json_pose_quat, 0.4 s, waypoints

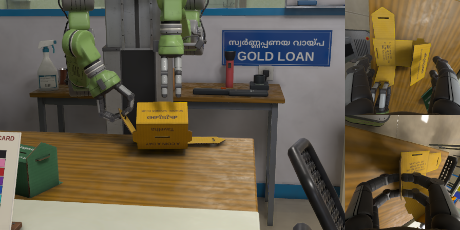R 473 -9 80, 8 51 -85, -5 86 51, 0, tips 18 -10 130, 18 4 129, -18 4 128, -18 -11 129. L 546 127 177, 7 0 -100, 100 0 7, 126, tips 18 74 146, 18 -74 146, -18 -74 146, -18 74 147. Base. Camera 1882 119 442, -97 1 -25, 1 100 -1
{"right": {"position": [0.473, -0.009, 0.080], "rotation": [0.044, -0.012, 0.963, 0.267], "gripper": 0.000, "thumb": [0.018, -0.010, 0.130], "index": [0.018, 0.004, 0.129], "middle": [-0.018, 0.004, 0.128], "ring": [-0.018, -0.011, 0.129]}, "left": {"position": [0.546, 0.127, 0.177], "rotation": [0.027, 0.707, 0.706, 0.025], "gripper": 0.126, "thumb": [0.018, 0.074, 0.146], "index": [0.018, -0.074, 0.146], "middle": [-0.018, -0.074, 0.146], "ring": [-0.018, 0.074, 0.147]}, "base": [0.000, 0.000, 0.000]}

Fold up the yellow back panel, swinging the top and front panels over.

{"right": {"position": [0.449, -0.008, 0.090], "rotation": [0.166, -0.046, 0.950, 0.261], "thumb": [0.018, 0.005, 0.118], "index": [0.018, -0.016, 0.114], "middle": [-0.018, -0.017, 0.112], "ring": [-0.018, 0.010, 0.113]}, "left": {"position": [0.555, 0.127, 0.175], "rotation": [-0.033, 0.707, 0.706, -0.030], "thumb": [0.018, 0.074, 0.147], "index": [0.018, -0.075, 0.147], "middle": [-0.018, -0.074, 0.147]}}
